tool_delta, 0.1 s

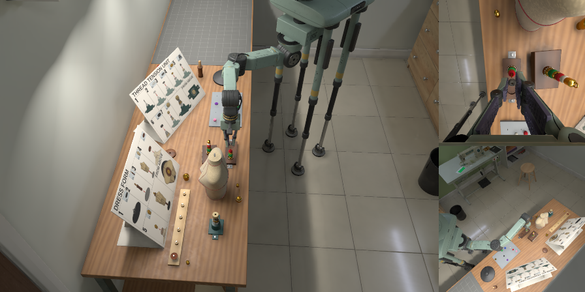R 24 1240 1122, 0 100 -7, -100 1 7, 14. Base. Camera 1360, -2 75 66, 100 2 0

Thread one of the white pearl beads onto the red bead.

R505499503500500500496
